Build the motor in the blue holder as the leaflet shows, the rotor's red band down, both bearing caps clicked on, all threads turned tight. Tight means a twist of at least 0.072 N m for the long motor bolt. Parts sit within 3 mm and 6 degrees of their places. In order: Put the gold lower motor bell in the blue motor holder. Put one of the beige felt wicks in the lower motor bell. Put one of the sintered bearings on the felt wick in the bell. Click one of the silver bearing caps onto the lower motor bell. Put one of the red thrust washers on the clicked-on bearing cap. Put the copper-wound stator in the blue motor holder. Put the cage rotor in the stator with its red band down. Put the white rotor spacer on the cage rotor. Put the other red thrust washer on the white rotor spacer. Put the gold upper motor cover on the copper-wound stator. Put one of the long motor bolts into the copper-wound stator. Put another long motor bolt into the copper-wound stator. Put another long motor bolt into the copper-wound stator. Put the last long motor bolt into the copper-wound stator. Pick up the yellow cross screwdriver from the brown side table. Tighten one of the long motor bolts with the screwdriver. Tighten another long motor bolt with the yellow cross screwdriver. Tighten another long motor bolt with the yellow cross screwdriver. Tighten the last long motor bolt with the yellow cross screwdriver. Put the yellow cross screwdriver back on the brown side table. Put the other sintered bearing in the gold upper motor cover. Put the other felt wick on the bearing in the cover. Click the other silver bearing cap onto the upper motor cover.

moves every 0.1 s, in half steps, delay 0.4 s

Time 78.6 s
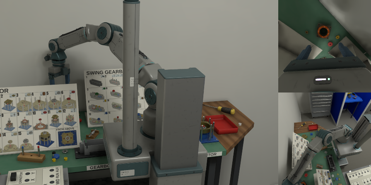C521 R396670686501600499556500583096e462589637

R503542501
R501520502
hold
hold
hold
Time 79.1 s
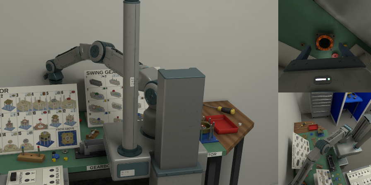C521 R393692688501600500562499579096e458602638

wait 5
R502502499500504500500
R502506496500510500500
R502512496500514500500
R502514496500516500500
R504516495500518500500
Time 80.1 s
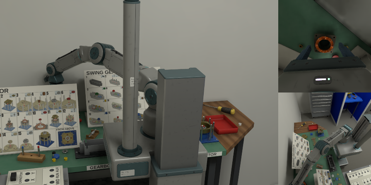C521 R393695688501600501562499579096e458603639

R504516495500518500500
R502522496500512500500
R502530499500506500500
R500530500
R500524500
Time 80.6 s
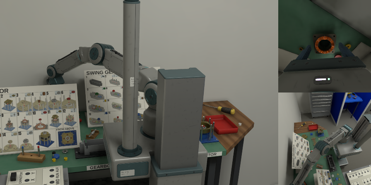C521 R394698687501600500571499570096e458604639

R500512500
hold
hold
R500500500500500500477
hold
